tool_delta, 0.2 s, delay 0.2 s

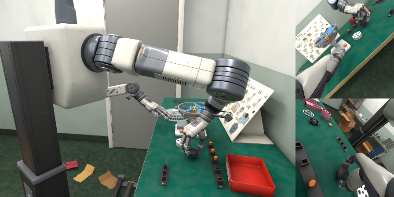R 188 452 742, -1 100 0, -94 -1 -35, 41, tips 14 19 124, 24 74 125, 6 76 125, -10 42 56, -22 41 51. L 22 450 1052, 8 100 -3, -94 9 33, 29, tips 56 -104 74, 26 -141 100, 4 -153 102, -18 -145 97, -40 -122 85. Base. Camera 1356, 0 29 96, 100 1 0

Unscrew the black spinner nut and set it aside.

R500500515501500500485t500512498i498494499m500494499r500499500l501499501 L500500500500500500501t500500500i500497496m500500500r500500500l500499500 B500500500
